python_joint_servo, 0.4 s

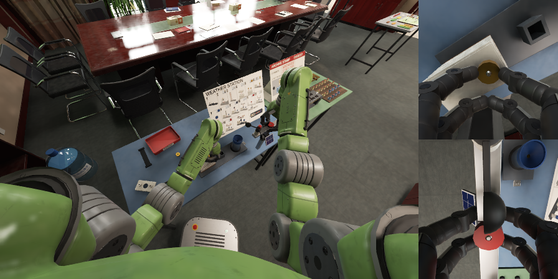R joints 6 12 82 19 119 149 75, 575 -246 273, 0 0 -100, 78 63 0, 16, tips 19 -15 146, 18 17 145, -18 16 145, -18 -16 145. L joints -24 -19 71 52 131 133 -108, 453 35 116, 0 0 -100, 12 -99 0, 20, tips 18 18 146, 18 -18 147, -18 -6 142, -18 6 142. Torso joints 752. Base. Camera 105 7 808, 56 6 -83, 10 -99 0
right.servo_j([0.098, 0.203, 1.430, 0.340, 2.083, 2.595, 1.302])
right.gripper.move(0.016)
right.move_thumb(0.019, -0.015, 0.146)
right.move_index(0.018, 0.017, 0.145)
right.move_middle(-0.018, 0.016, 0.145)
right.move_ring(-0.018, -0.016, 0.145)
left.servo_j([-0.413, -0.331, 1.246, 0.915, 2.291, 2.314, -1.888])
left.gripper.move(0.020)
left.move_thumb(0.018, 0.018, 0.146)
left.move_index(0.018, -0.018, 0.147)
left.move_middle(-0.018, -0.006, 0.142)
left.move_ring(-0.018, 0.006, 0.142)
torso.move(0.752)
base.move(0.000, 0.000, 0.000)

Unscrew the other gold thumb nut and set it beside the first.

right.servo_j([0.098, 0.204, 1.433, 0.338, 2.082, 2.598, 1.300])
right.gripper.move(0.002)
right.move_thumb(0.019, 0.021, 0.122)
right.move_index(0.019, -0.037, 0.097)
right.move_middle(-0.018, -0.036, 0.098)
right.move_ring(-0.018, 0.035, 0.104)
left.servo_j([-0.438, -0.198, 1.049, 1.033, 2.225, 2.405, -0.945])
left.gripper.move(0.005)
left.move_thumb(0.018, 0.002, 0.140)
left.move_index(0.018, 0.007, 0.136)
left.move_middle(-0.018, 0.004, 0.138)
left.move_ring(-0.018, -0.004, 0.138)
